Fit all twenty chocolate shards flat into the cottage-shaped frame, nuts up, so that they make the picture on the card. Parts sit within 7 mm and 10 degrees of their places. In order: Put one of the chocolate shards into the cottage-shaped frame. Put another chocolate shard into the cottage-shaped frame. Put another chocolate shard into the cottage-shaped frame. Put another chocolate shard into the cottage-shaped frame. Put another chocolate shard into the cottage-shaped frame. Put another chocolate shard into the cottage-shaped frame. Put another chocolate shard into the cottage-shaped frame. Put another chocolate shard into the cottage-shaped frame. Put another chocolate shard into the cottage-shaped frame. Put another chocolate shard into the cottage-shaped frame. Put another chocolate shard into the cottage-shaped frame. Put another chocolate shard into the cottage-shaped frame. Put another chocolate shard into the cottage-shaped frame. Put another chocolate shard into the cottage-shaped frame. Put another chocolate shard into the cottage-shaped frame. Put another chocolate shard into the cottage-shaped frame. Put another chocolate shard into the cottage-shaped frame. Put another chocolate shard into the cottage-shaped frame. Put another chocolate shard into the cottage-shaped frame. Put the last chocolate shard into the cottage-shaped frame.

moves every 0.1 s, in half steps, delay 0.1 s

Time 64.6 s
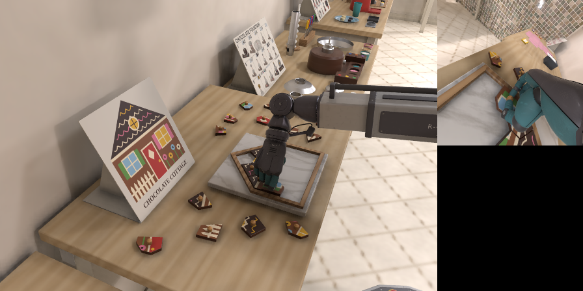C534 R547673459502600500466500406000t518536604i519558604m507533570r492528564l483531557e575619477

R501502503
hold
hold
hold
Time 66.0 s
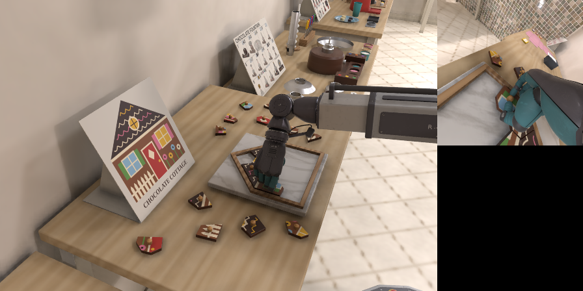C534 R547674459502600500466500406003t518531604i518563604m507533571r492528565l483531557e574620477

R501486503t500498500i499504501m500500509r499502508l500500506
R497478501m499502509l500501509
R491470499i500498500m499502507r500500505
R469468496500504500500t500501499m500502504r500501503l500501506
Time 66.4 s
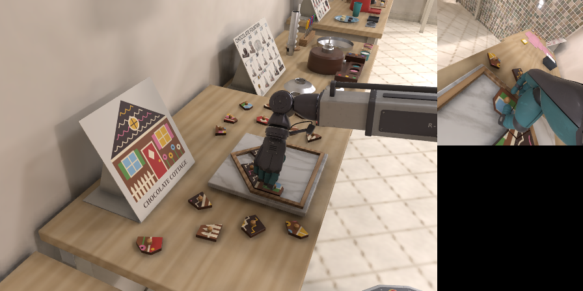C534 R546670459502600500466500406011t518526605i517569606m506535583r491530574l482531566e574617477

R441472491499508502500m500501503r500501502l500501502
R411484488499512502500r500501501l500501502
R395494484499514502500l500501502
R386498483499516502500
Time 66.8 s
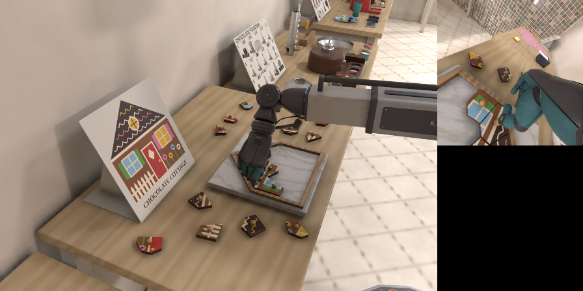C534 R532666457501600500460500408010t518527604i517568606m506536586r491532578l482532569e565613475

R384500482499516502500
R387504481501514503500
R391510482501514503500
R411518485501512503500
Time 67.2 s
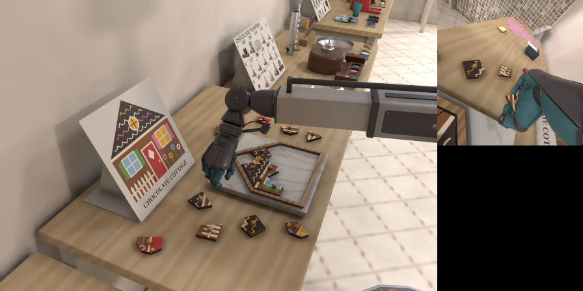C534 R508666452501600500451500413010t518527604i517568606m506536586r491532578l482532570e544613472

R432526490501510503500
R460530495
R482528498
R494516501499502502500
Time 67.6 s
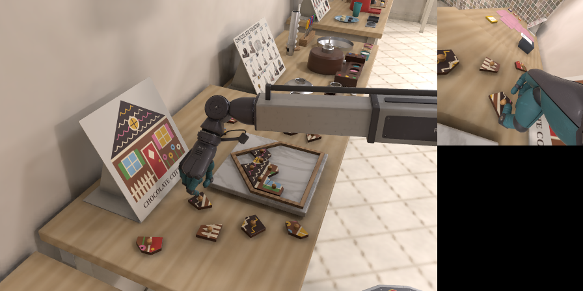C534 R496672450501600500446500416010t518527604i517568606m506536586r491532578l482532570e532618469

R499506502
hold
hold
hold
hold
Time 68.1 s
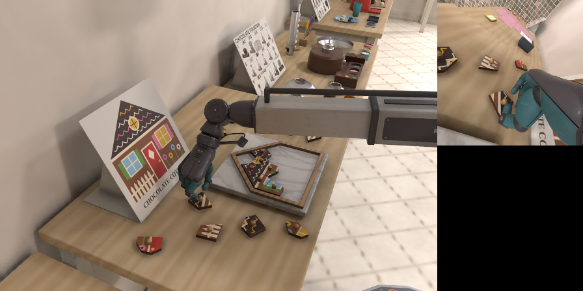C534 R495673450500600500445500416010t518527604i517568606m506536586r491532578l482532570e531620469

hold
R502508501t500503500i501496499
R502518501501500503500t500505500i501495499
R502524501i501495499
R501524503i501495499
R501516503i501495499
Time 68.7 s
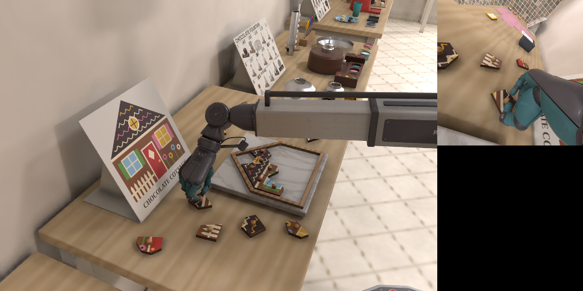C534 R496677450499600500446499416004t518531604i518564605m506536586r491532578l482532570e532623469

R501510503t500502500i500495499
Rt500503500i500495499
Rt500504500i500496499
Rt500500499i500499499
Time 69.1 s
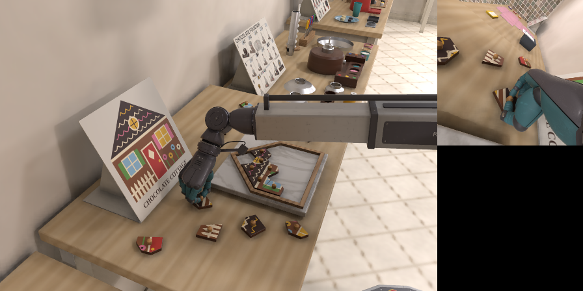C534 R496679450499600500445499416000t517534604i519558604m506536587r491532578l482532570e532625469

Rt501503498i501497498m500499497r500499496l501500498
R502496501t501504497i501495497m500498496l501499496
R502490501m500498496r500499496l502499496
R502478504t500505498i501494497m500498496r500499496l502499496
R504466508m500498496r500499496l502500496
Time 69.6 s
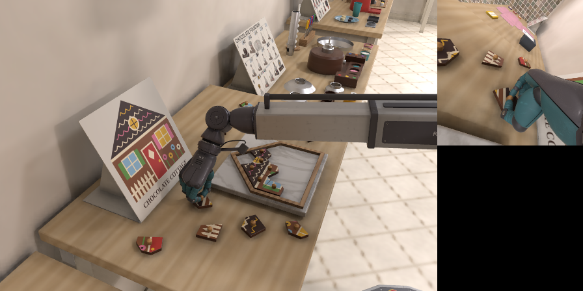C534 R496678450499600500445499416000t519535604i519558604m506534583r492531575l483531566e532624469

R515450517500502500500m500499496r500499496l501499496
R532440531500506500500m500499496r500499496l501499496
R555448557499510497500m501499496r500499496l500499496
R575466578499512497500m501499496r500499496
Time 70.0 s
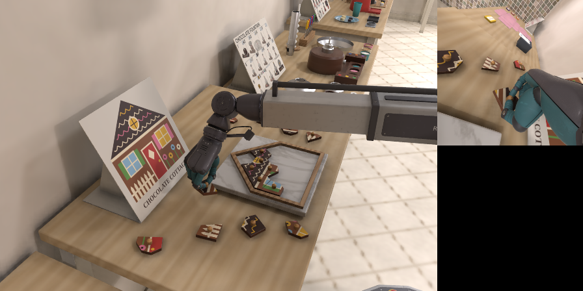C534 R500667454499600500443500418000t518536604i519558604m506532577r492529570l484530560e536616471

R586484590498514499500m500499496r500499496l500501498
R591494594500514500500m500500497r500500496
R591500594501514498500
R591502594499514497500m500501498r500500497
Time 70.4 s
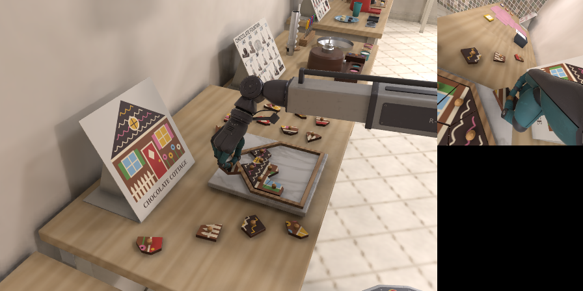C534 R516664470499600499436499423000t518536604i519558604m507531573r492529566l483531557e554612485

R592502596499516497500
R592500596501516498500m500501498r500500497
R591500594501514498500
R586504590499514497500
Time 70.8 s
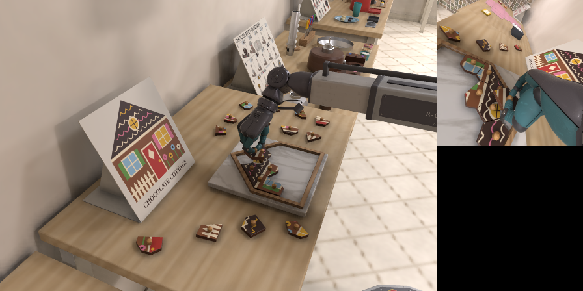C534 R537664492500600499427499432000t518536604i519558604m507533571r492529565l483531557e574612499

R576510581499512497500
R561516563501510498500
R540524541501506498500
R520526524
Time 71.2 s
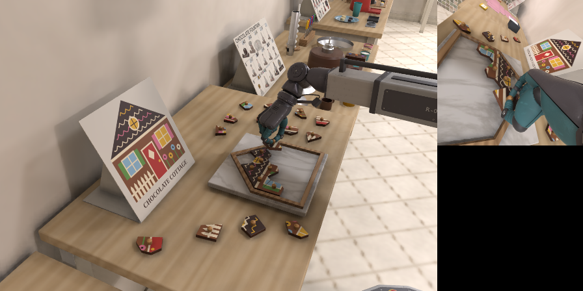C534 R552667507500600499421500438000t518536604i519558604m507533570r492529564l483531557e589613510

R507518512
hold
hold
hold
hold
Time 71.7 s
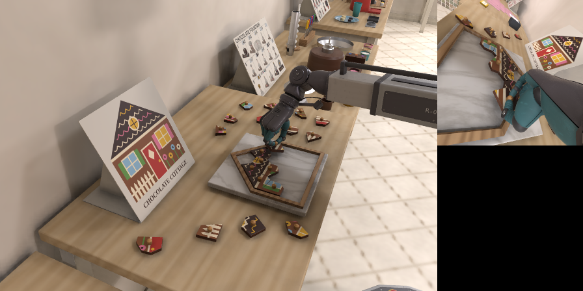C534 R554670509501600499421500438000t518536604i519558604m507533570r492529564l483531557e591616513

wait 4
R504502501501498498500
R504504501503496499500
R503506499
R502508501500498500500
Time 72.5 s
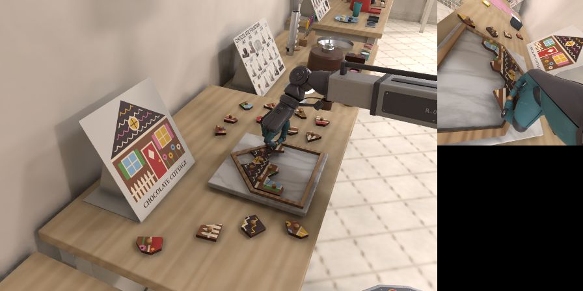C534 R554670508501600501422501437000t518536604i519558604m507533570r492529564l483531557e591616512

R501510503
R501510503
R499510502t499504497
R499508502
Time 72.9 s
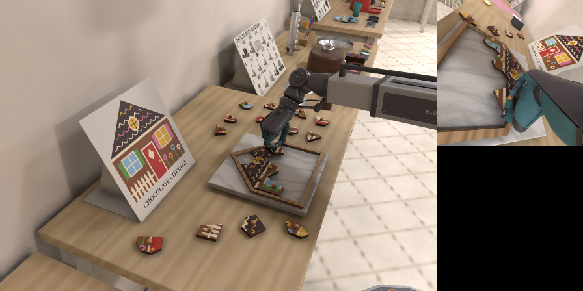C534 R554673508501600500423501437000t518536604i519558604m507533570r492529564l483531557e591618512

R499506502
R499504502
hold
hold
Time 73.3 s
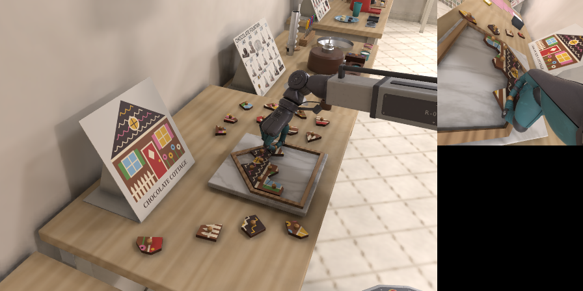C534 R554674508501600500423501437000t517536604i519558604m507533570r492529564l483531557e591619512

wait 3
Rt500502498i501497498r500500499l501500500
Rt501500500i500500501r500500499l500500499
R501502503t500499500i500501500r499500500l500500501
Rr499500500l500500501
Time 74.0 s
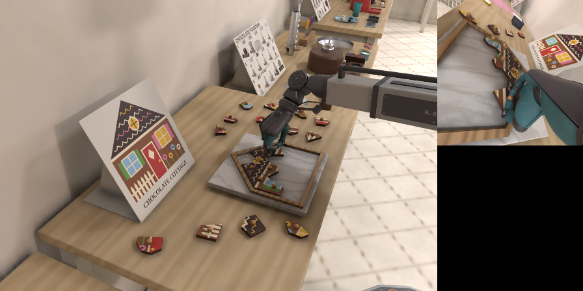C534 R554674508501600500423501437000t518536604i519559605m507533570r492529564l483531556e591619512

Rt500499500i500501500r500500501
Rt500498500r501500500
R500498500t499494500i499505501m500500501
R500496500t500491500i498510501m500501508r500500504l500500502
R501492503t500494501i498509501m499502509r499502509l500500509
R501486503t500498500i499504500m499502509l500500506
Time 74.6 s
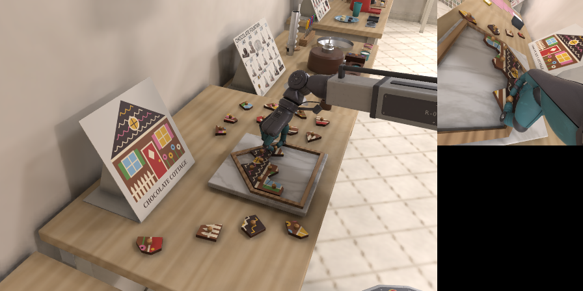C534 R554674508501600500423501437005t517529604i518565605m507533573r493529566l483531557e591619512

R503476507m499502507r499502507l499501507
R507468514500504500500i500499500m500501506r499501503l499501505
R519470540500514500500m500501505r500501503l500501506
R533476566500522500500i500499500m500501503l500501504
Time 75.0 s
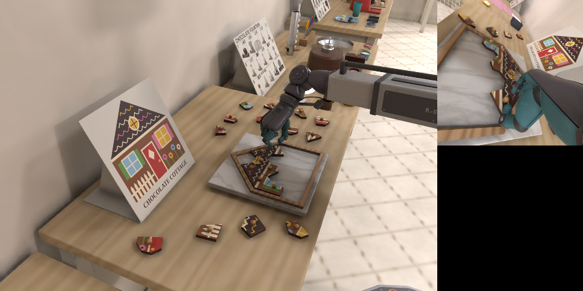C534 R555669510501600501422501437011t517527604i517569605m506535583r491531576l482531566e591615513

R543486593499530502500m500501502r500500501
R552496608499536502500
R555504615500540500500
R554508612500538500500
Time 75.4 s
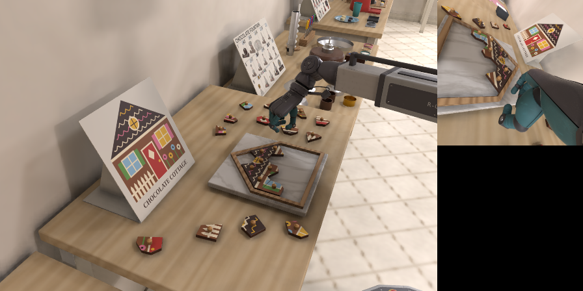C534 R563666527500600500411500455011t517527604i517569605m506536586r491531578l482532570e602613524

R546518596502532501500
R536528575502526501500
R522532546503516499500
R510530524503508499500
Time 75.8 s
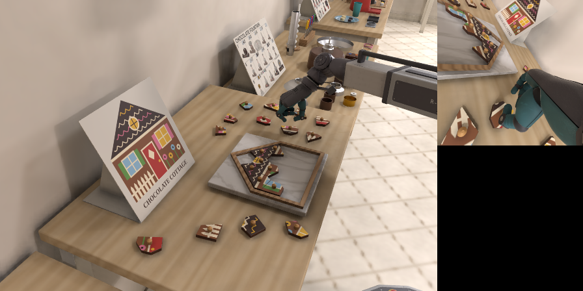C534 R573669546500600499403499477011t517527604i517569605m506536586r491531578l482532570e612616536

R504520508
R502508504
hold
hold
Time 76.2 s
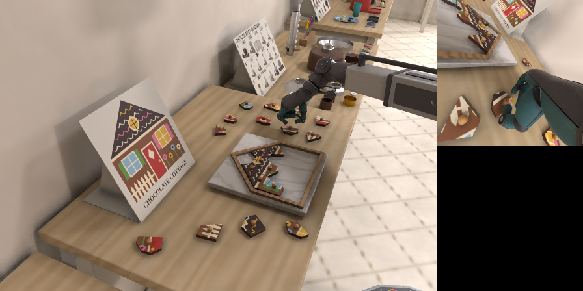C534 R574673549500600500402500480011t517527604i517569605m506536586r491531578l482532570e614619538

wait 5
R500500500
hold
hold
hold
R499512502t500503500i500496500
R499522502498500499500t500505500i500495500
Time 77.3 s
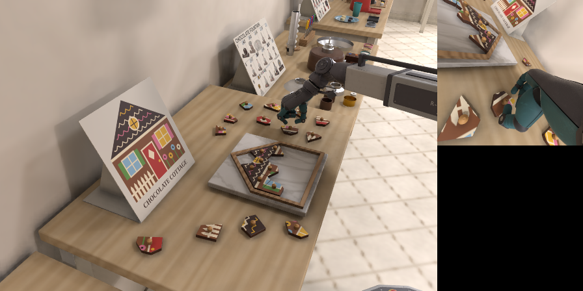C534 R574673549500600500402500480011t517527604i517569605m506536586r491531578l482532570e614619538

R500526500i501495499
R500524500i501495499
R500518500i501495499
R499510502t500502500i500495499
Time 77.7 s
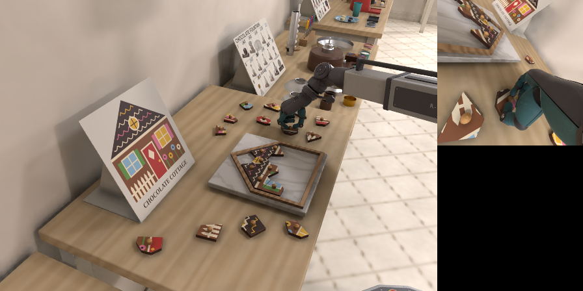C534 R574679549500600500402500480002t517532604i519562605m506536587r491531578l482532570e613623538

Rt500503500i500495499
Rt500504500i500496499
Rt500500499i500499499
Rt501502498i501497498m500500498r500499498l501500499
R501498503t501504497i501495497m500498496r500499496l501499496
R502492501m500498496r500499496l502499496
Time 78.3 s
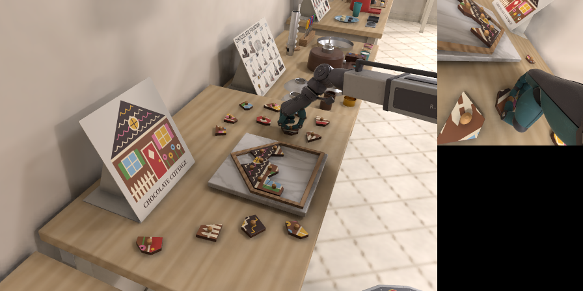C534 R574679549500600500402500480000t518534604i519558603m506536585r491531577l482532569e613624538

R500480500500502500500t500505498i501494497m500498496r500499496l502499496
R498468496500506500500m500498496r500499496l502500496
R491452484500516500500m500499496r500499496l501499496
R483444472500530500500m500499496r500499496l501499496
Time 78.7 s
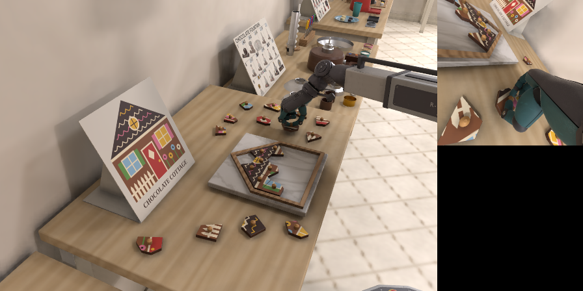C534 R574674549500600500401500484000t518536604i519558604m507533580r492530573l484531563e614621537

R473450450500550500500m500499496r500499496l500500497
R466466436500566500500m500499496r500499496l500500498
R464482425498574499500m500499496r500499496l500500498
R464492422498576499500m500499496r500500496l500501498
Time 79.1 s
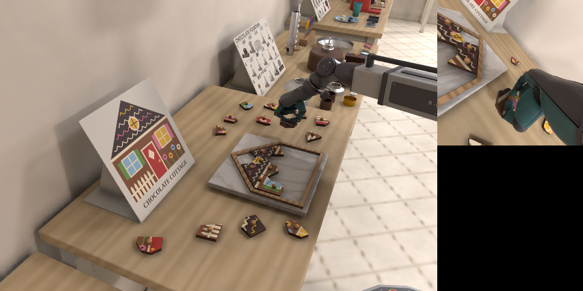C534 R568665537501600499402501522000t518536604i519558604m507532575r492528569l483530559e612612520

R464498418500576500500
R466500414502576501500m500500497r500500497
R470500412500578500500
R472500413500578500500m500501498r500500497
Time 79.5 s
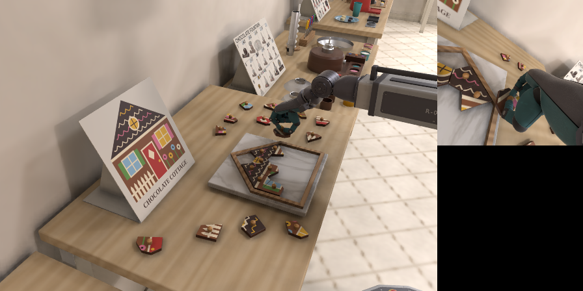C534 R561665520500600498429501570000t518536604i519558604m507532571r492528566l483531557e605611493

R475500415500576500500
R480502416501572498500
R485508427501564498500
R490516440498552499500
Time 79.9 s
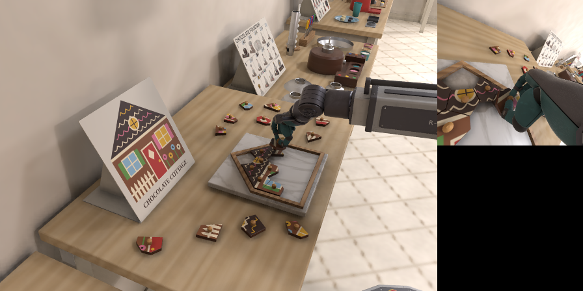C534 R556665502499600499474501597000t518536604i519558604m507532570r492528564l483531556e592611470

R493524461498536499500
R495526479498520499500
R497518493
R500506500498502499500
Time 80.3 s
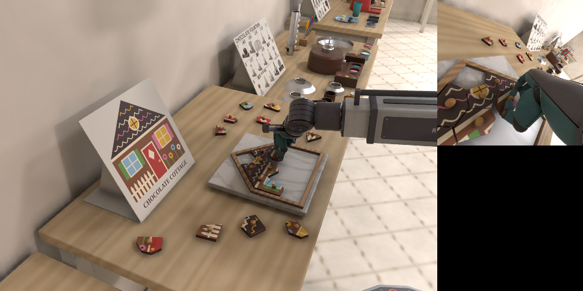C534 R555669494498600499497501600000t518536604i519558604m507532570r492528564l483531556e584615460

hold
R501500503498500499500
hold
hold
hold
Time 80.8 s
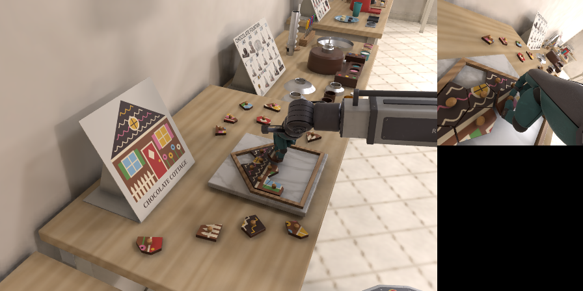C534 R555669494499600499497501600000t518536604i519558604m507532570r492528564l483531556e584615460

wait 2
R502504501500498500500
R503508499498496499500
R503510499
R502510501
R502510501
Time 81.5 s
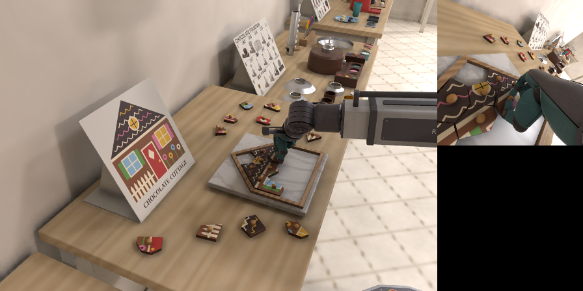C534 R555671494499600498495502600000t518536604i519558604m507532570r492528564l483531556e584616460

R501510503
R501510503
R498508503
R498506503
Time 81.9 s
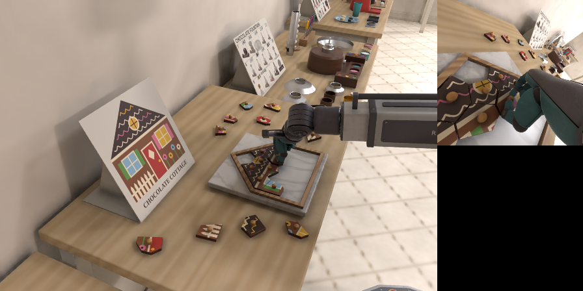C534 R555673494499600498495502600000t518536604i519558604m507532570r492528564l483531556e584618460

hold
hold
R499500502
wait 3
R501502503t500502499i501497499r500500499
Rt501500500i501500500r500500501l501500500
Rt500499500i500501500r499500500l500500499
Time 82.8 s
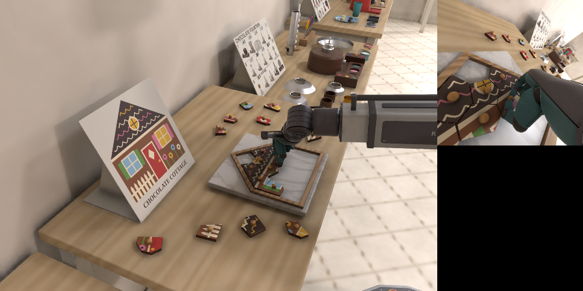C534 R555674494499600498495502600000t518536604i519558604m507532570r492528564l483531556e584619460

Rr500500499l499500500
Rt499499500i499501500r500500499l500500501
Rt500498500l500500501
R501498503t500494500i499505501m500500501r500500501
R501496503t499490501i498510502m500500503r500501505l500500505
R501492503t500494500m500502511r500501505l500500509
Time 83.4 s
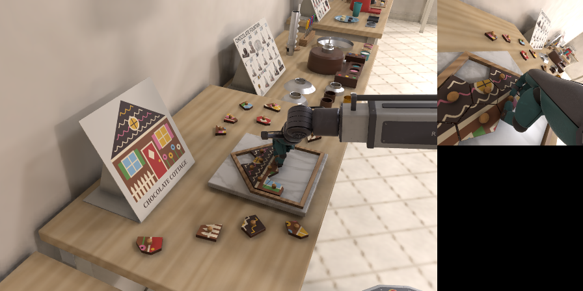C534 R555674494499600498495502600000t518532604i519561604m507532570r492528565l482531556e584619460

R501486503t500498499i499504500m500502509l500499508
R500476507t500501499m500503509r499502506l500501507
R502470516500498500500r499502505
R505470542500494500500i500499500r499502504l500502504
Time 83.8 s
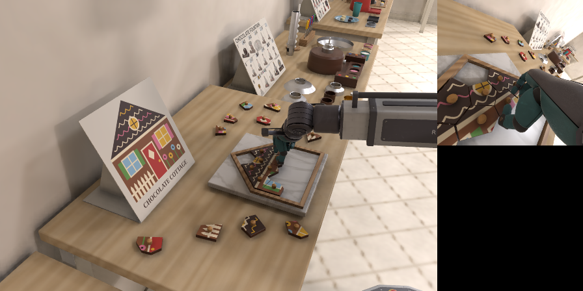C534 R555671494499600498495502600011t518526604i517569605m507534580r492530572l482531565e584616461

R508476573500490500500m499501503r500501503
R511488604500486500500r500500502l500501502
R511496622503482499500m500501502
R513500630503482499500m500500502
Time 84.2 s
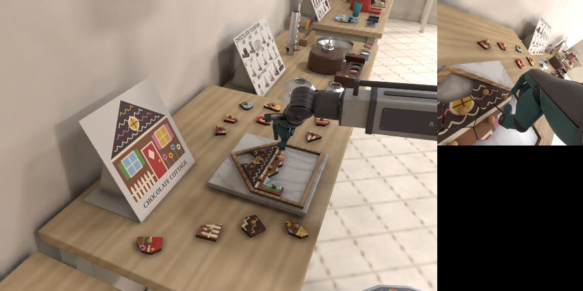C534 R556666508500600497488502599011t517527604i517568605m506536584r491532577l482532569e586612472

R513500630502482501500m500500502l501500501
R515500631502482501500
R515500631502482501500
R514500633502482501500
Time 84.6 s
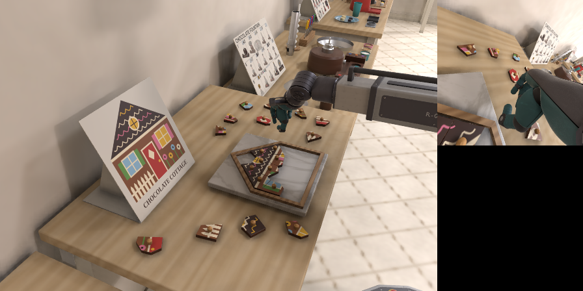C534 R559666534500600498475502597011t517527604i517568605m506536587r491531578l482532570e590612495

R514500633503482499500l500500501
R515500631503482499500
R515500631503482502500
R513504630503482502500
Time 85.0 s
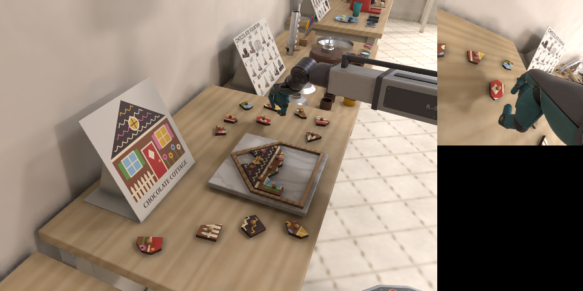C534 R562666561501600498463502593010t517527604i517568605m506536587r491531578l482532570e593612520

R514508626502482501500
R512518607502484501500
R509528583502488501500
R504534551
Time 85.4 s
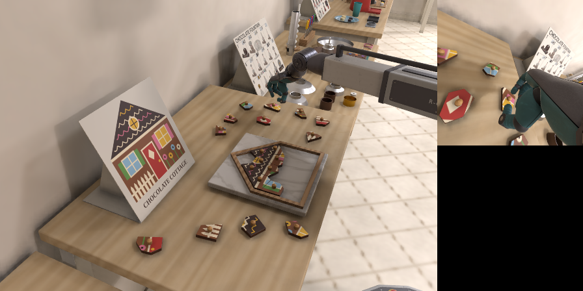C534 R565667586500600499451501587010t517527604i517568605m506536587r491531578l482532570e596614544

R502532526502498501500
R502518508
hold
R500502500
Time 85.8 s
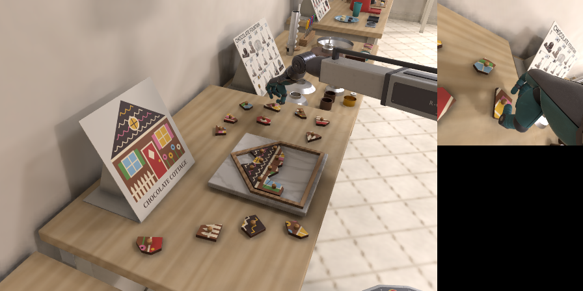C534 R565673593500600500449500586010t517527604i517568605m506536587r491531578l482532570e597619551

hold
hold
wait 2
R500510500t500503500i500496500
R499520502t500505500i500495499
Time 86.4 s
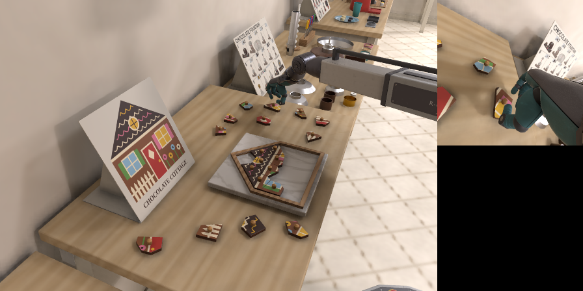C534 R565673593500600500449500586010t517527604i517568605m506536587r491531578l482532570e597620551

R499524502i501495499
R499524502i501495499
R500518500498500499500t500502500i501495499
R500510500t500502500i500495499
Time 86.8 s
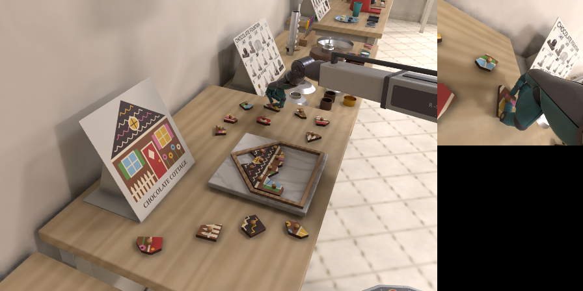C534 R565678593500600500449500586003t517532604i518563605m506536587r491531578l482532570e597624551

R500504500t500503500i500496499
Rt500503500i500496499
Rt500500499i500499499l501500500
Rt501502498i501497498m500499497r500499497l501500498
R501498503t501504497i501495497m500498496r500499496l502499496
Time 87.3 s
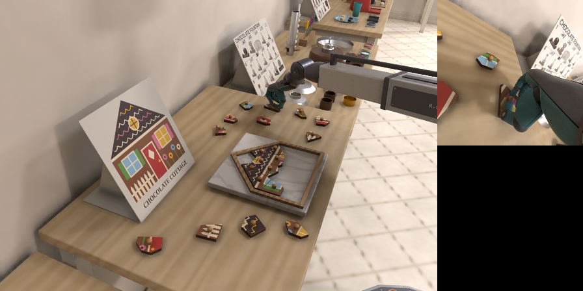C534 R565679593500600499449501586000t517534604i519558603m506536587r491531578l482532570e596624551

R500492500m500498496r500499496
R500478500t500505498i501494497m500498496r500499496l502499496
R499466494t500504498m500498496r500499496l501499496
R500448478500506500500m500499496r500499496l501499496
